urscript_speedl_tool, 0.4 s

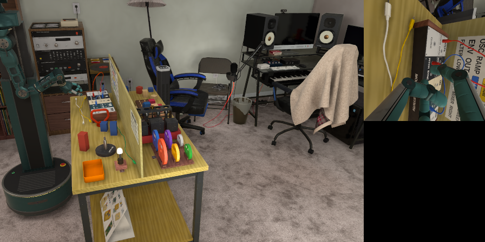R -759 867 2163, 60 62 50, 76 -63 -14, 32, tips 0 29 106, 19 11 153, -19 11 152. Base. Camera 1792, 1 45 89, 100 -3 0

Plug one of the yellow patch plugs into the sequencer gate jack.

speedl(in_tool([0.018, -0.021, 0.018, 0.07, -0.08, 0.68]), a=5)
rq_move(201)
set_thumb([0.000, 0.000, 0.000])
set_index([0.000, 0.000, 0.000])
set_middle([0.000, 0.000, 0.000])
set_base([0.000, 0.000, 0.000])
